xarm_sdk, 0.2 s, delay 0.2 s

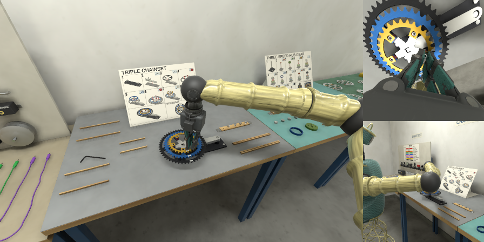R 604 -11 937, 0 -1 -100, -35 -94 1, 8. Base. Camera 137 5 1384, 81 5 -59, 6 -100 0
arm.set_servo_cartesian([604.5, -11.1, 937.0, 179.5, -0.3, -20.7])
arm.set_gripper_position(60)
base.move(0.0, 0.0, 0.0)

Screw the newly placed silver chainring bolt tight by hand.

arm.set_servo_cartesian([610.8, -5.7, 935.7, 180.2, -0.7, -68.6])
arm.set_gripper_position(1)
